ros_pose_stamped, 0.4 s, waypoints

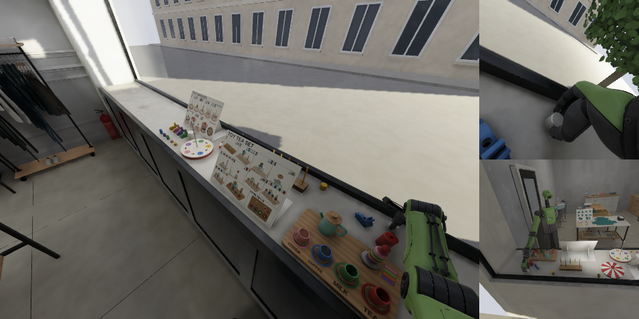R 675 -467 36, 0 0 -100, 76 -65 0, 26, tips 15 24 125, 24 65 126, 7 66 126, -10 40 66. Base. Camera 130 29 672, 73 26 -63, 34 -94 0
pose: {position: {x: 0.6752, y: -0.4668, z: 0.0357}, orientation: {x: 0.908, y: 0.418, z: 0.000, w: 0.002}}
gripper: {position: 0.0262}
thumb: {thumb_x: 0.0149, thumb_y: 0.0243, thumb_z: 0.1245}
index: {index_x: 0.0238, index_y: 0.0654, index_z: 0.1259}
middle: {middle_x: 0.0065, middle_y: 0.0657, middle_z: 0.1257}
ring: {ring_x: -0.0098, ring_y: 0.0404, ring_z: 0.0656}
base: {forward: 0.0000, left: 0.0000, turn_left: 0.000}

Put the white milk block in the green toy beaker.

pose: {position: {x: 0.6714, y: -0.4624, z: 0.0579}, orientation: {x: 0.912, y: 0.410, z: 0.000, w: 0.002}}
gripper: {position: 0.0104}
thumb: {thumb_x: 0.0161, thumb_y: 0.0354, thumb_z: 0.1226}
index: {index_x: 0.0228, index_y: 0.0626, index_z: 0.1250}
middle: {middle_x: 0.0057, middle_y: 0.0601, middle_z: 0.1237}
ring: {ring_x: -0.0098, ring_y: 0.0404, ring_z: 0.0604}
